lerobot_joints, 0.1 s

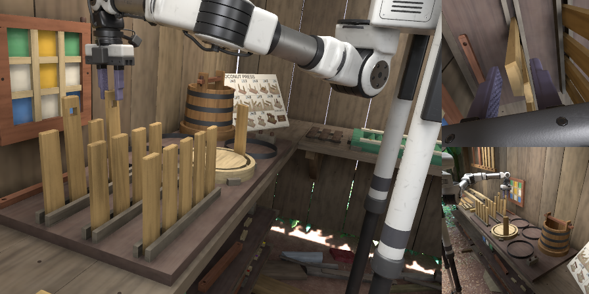R joints -51 102 88 78 77 98 66, 806 120 270, -8 1 -100, -100 6 8, 33. Torso joints 688. Base. Camera 277 889 430, 28 -92 -29, -94 -32 10
{"j1.pos": -51.0, "j2.pos": 101.6, "j3.pos": 88.4, "j4.pos": 77.8, "j5.pos": 77.4, "j6.pos": 98.2, "j7.pos": 65.9, "grip.pos": 30, "t1.pos": 687.7, "forward.pos": 0.0, "left.pos": 0.0, "turn_left.pos": 0.0}

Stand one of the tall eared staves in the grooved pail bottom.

{"j1.pos": -51.0, "j2.pos": 101.6, "j3.pos": 88.4, "j4.pos": 77.8, "j5.pos": 77.4, "j6.pos": 98.2, "j7.pos": 65.9, "grip.pos": 3, "t1.pos": 687.7, "forward.pos": -0.1, "left.pos": 0.0, "turn_left.pos": 0.0}
